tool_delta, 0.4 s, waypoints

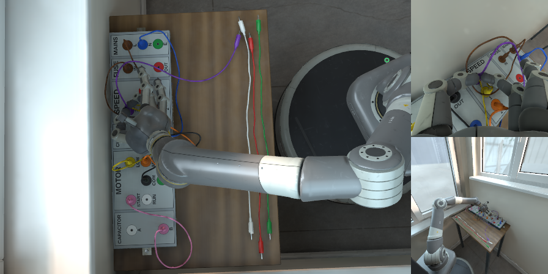R -212 1291 225, -51 66 55, 63 -15 76, 2, tips 0 -13 157, 30 95 176, 0 13 164, -30 95 176. Base. Camera 1373, -1 99 12, 100 1 0

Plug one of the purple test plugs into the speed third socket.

R501499499500501499498t500517488m500466473r500500500 B500500500
